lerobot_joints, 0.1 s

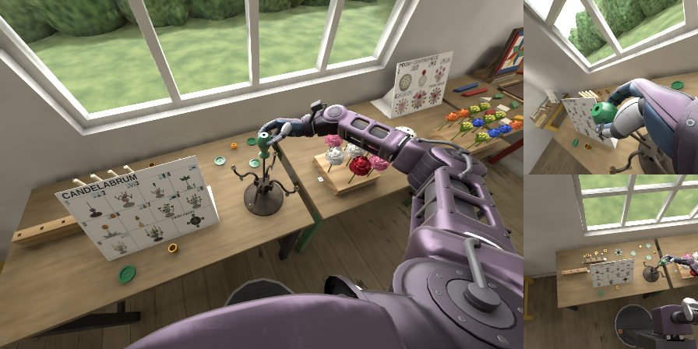R joints 61 53 -73 83 143 -46 8, 517 -104 360, -39 88 -28, 92 34 -20, 36, tips 14 14 105, 20 61 105, 6 63 105, -9 36 47, -18 35 43. Torso joints 847. Base. Camera 122 -17 757, 56 -11 -82, -19 -98 0
{"j1.pos": 61.4, "j2.pos": 53.1, "j3.pos": -73.1, "j4.pos": 83.3, "j5.pos": 143.4, "j6.pos": -46.4, "j7.pos": 7.8, "grip.pos": 44, "thumb_x.pos": 14.0, "thumb_y.pos": 13.9, "thumb_z.pos": 104.7, "index_x.pos": 19.7, "index_y.pos": 61.5, "index_z.pos": 105.5, "middle_x.pos": 5.9, "middle_y.pos": 62.6, "middle_z.pos": 105.2, "ring_x.pos": -8.6, "ring_y.pos": 35.7, "ring_z.pos": 47.1, "little_x.pos": -18.3, "little_y.pos": 34.9, "little_z.pos": 42.8, "t1.pos": 847.4, "forward.pos": 0.0, "left.pos": 0.0, "turn_left.pos": 0.0}

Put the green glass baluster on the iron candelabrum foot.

{"j1.pos": 60.6, "j2.pos": 52.9, "j3.pos": -72.9, "j4.pos": 83.0, "j5.pos": 143.4, "j6.pos": -46.3, "j7.pos": 7.0, "grip.pos": 26, "thumb_x.pos": 16.5, "thumb_y.pos": 38.1, "thumb_z.pos": 98.6, "index_x.pos": 18.6, "index_y.pos": 49.5, "index_z.pos": 102.2, "middle_x.pos": 4.8, "middle_y.pos": 48.7, "middle_z.pos": 100.9, "ring_x.pos": -8.9, "ring_y.pos": 35.1, "ring_z.pos": 46.9, "little_x.pos": -18.0, "little_y.pos": 34.9, "little_z.pos": 42.7, "t1.pos": 847.4, "forward.pos": 0.0, "left.pos": 0.2, "turn_left.pos": 0.0}
